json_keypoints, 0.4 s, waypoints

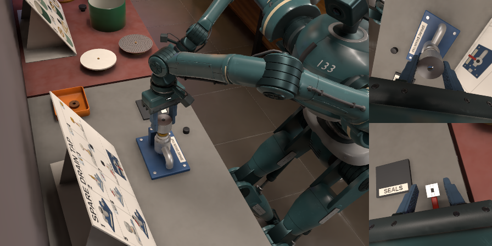R 418 -390 824, 65 1 -76, 1 -100 0, 52. L 501 -74 917, -1 1 -100, 97 26 -1, 48. Base. Camera 776 727 1715, -28 -67 -68, -94 34 6
{"right": {"points": [340.0, -391.8, 915.2, 417.3, -354.3, 824.0, 418.2, -426.5, 823.7]}, "left": {"points": [503.3, -75.0, 1036.8, 534.1, -65.5, 916.4, 468.8, -82.9, 917.2]}, "base": [0.0, 0.0, 0.000]}

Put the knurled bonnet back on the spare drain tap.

{"right": {"points": [340.1, -391.6, 915.4, 417.5, -354.0, 824.2, 418.4, -426.2, 823.9]}, "left": {"points": [503.5, -76.2, 1016.7, 529.8, -67.9, 896.4, 474.1, -82.8, 897.1]}, "base": [0.0, -0.1, 0.000]}
